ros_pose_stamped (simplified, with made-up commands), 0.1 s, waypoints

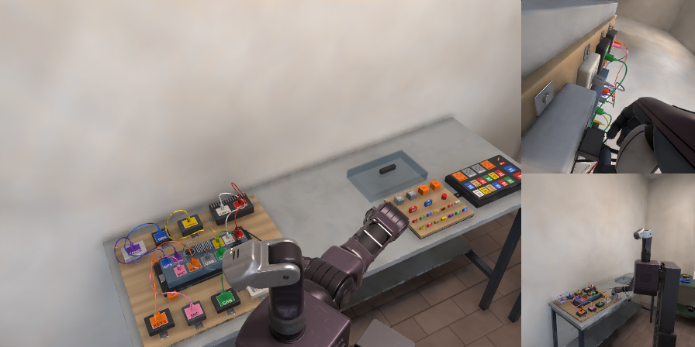R 371 -393 81, 83 -40 -38, 50 85 18, 7, tips 14 26 90, 15 53 92, 5 36 62, -9 34 55, -18 33 50. Base. Camera -255 376 1311, 51 -56 -65, -77 -64 -6
pose: {position: {x: 0.3712, y: -0.3934, z: 0.0807}, orientation: {x: 0.266, y: 0.787, z: -0.070, w: 0.552}}
gripper: {position: 0.0066}
thumb: {thumb_x: 0.0136, thumb_y: 0.0257, thumb_z: 0.0897}
index: {index_x: 0.0147, index_y: 0.0533, index_z: 0.0915}
middle: {middle_x: 0.0048, middle_y: 0.0365, middle_z: 0.0625}
ring: {ring_x: -0.0087, ring_y: 0.0336, ring_z: 0.0551}
little: {little_x: -0.0181, little_y: 0.0326, little_z: 0.0500}
base: {forward: 0.0000, left: 0.0000, turn_left: 0.000}

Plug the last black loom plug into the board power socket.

pose: {position: {x: 0.3707, y: -0.3949, z: 0.0805}, orientation: {x: 0.265, y: 0.788, z: -0.072, w: 0.551}}
gripper: {position: 0.0014}
thumb: {thumb_x: 0.0151, thumb_y: 0.0292, thumb_z: 0.0907}
index: {index_x: 0.0157, index_y: 0.0483, index_z: 0.0915}
middle: {middle_x: 0.0052, middle_y: 0.0363, middle_z: 0.0621}
ring: {ring_x: -0.0087, ring_y: 0.0336, ring_z: 0.0552}
little: {little_x: -0.0179, little_y: 0.0327, little_z: 0.0502}
base: {forward: 0.0001, left: 0.0005, turn_left: 0.000}
